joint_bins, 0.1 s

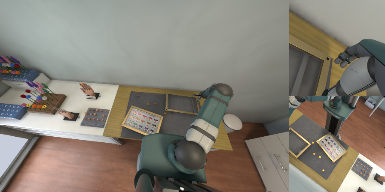R joints 32 74 71 1 -11, 635 -346 82, -10 -7 -99, 92 -39 -6, 76, tips 15 2 127, 21 91 125, 4 94 125. Torso joints 807. Base. Camera 11 180 967, 56 6 -83, 11 -99 0

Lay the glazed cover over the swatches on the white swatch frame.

128 123 138 130 161 168 128 129 128 128 125 128 128 126 128 128 128 128 128
